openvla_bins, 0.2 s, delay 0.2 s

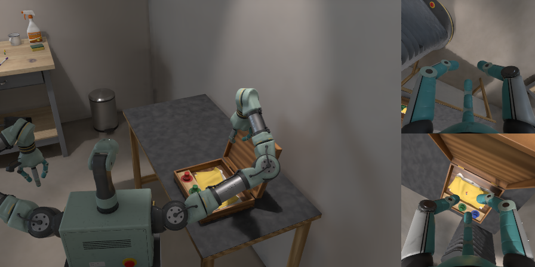R 162 15 1574, -8 63 77, 30 75 -59, 38, tips 0 -27 147, 24 13 147, -23 13 147. L -666 186 1467, -3 83 56, -100 -2 -1, 42, tips 0 29 147, 25 -15 147, -25 -14 147. Base. Camera 1217, 3 -83 -56

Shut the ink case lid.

149 99 133 129 167 124 68 128 128 128 128 128 128 128 128 128 128 128 128 128 128 128 75 128 128 128 128 128 128 128 128 128 128 128 128
